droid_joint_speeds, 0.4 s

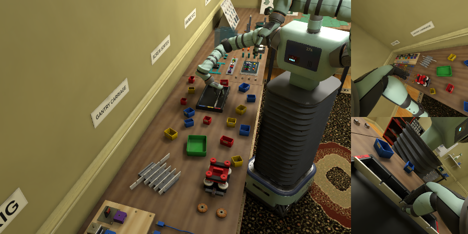R joints 6 67 -16 96 138 -107 -73, 295 -381 36, -3 5 -100, -44 89 6, 0, tips 13 34 105, 21 44 106, 5 46 105. L joints 140 43 -91 88 131 -98 103, 468 -10 514, 0 1 -100, -100 0 0, 81, tips 13 10 103, 18 -89 104, 3 -90 105. Torso joints 267. Base. Camera 1454 595 985, -51 -63 -59, -75 65 -4

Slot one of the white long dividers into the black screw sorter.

[0.01, -0.01, -0.01, -0.01, -0.01, 0.00, 0.01, 1.00, 0.000, 0.000, 0.000, 0.000, 0.000, 0.000, 0.000, 0.000, 0.000, 0.00, 0.00, 0.00, 0.00, 0.00, 0.00, 0.00, 0.00, 0.000, 0.000, 0.000, 0.000, 0.000, 0.000, 0.000, 0.000, 0.000, 0.000, 0.000, 0.000, 0.000]
